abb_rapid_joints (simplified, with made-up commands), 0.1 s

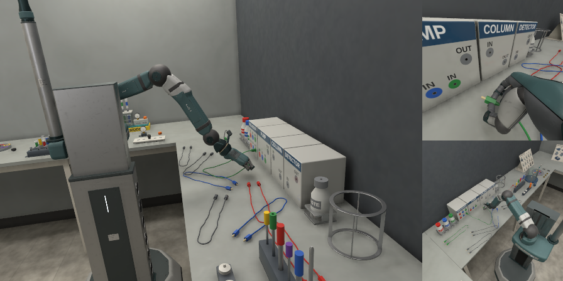R joints 108 62 89 -16 56, -122 -660 34, 37 -47 -80, -86 -50 -11, 2, tips 17 34 106, 18 58 107, 7 45 63. Torso joints 690. Base. Camera -1367 -332 588, 95 -12 -30, -15 -99 -8
MoveAbsJ [108.4,62.4,88.6,-16.0,55.8], v10, fine, tool0;
g_MoveTo 1.9;
Set_thumb [17.4,34.3,105.8];
Set_index [18.4,57.5,107.2];
Set_middle [6.7,44.8,62.7];
Set_torso [689.8];
Set_base [0.0,0.0,0.0];

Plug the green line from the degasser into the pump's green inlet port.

MoveAbsJ [107.5,62.2,85.4,-6.8,64.4], v400, fine, tool0;
g_MoveTo 0.0;
Set_thumb [18.5,43.3,100.8];
Set_index [20.1,47.5,102.0];
Set_middle [6.7,44.6,63.2];
Set_base [0.1,0.0,0.0];
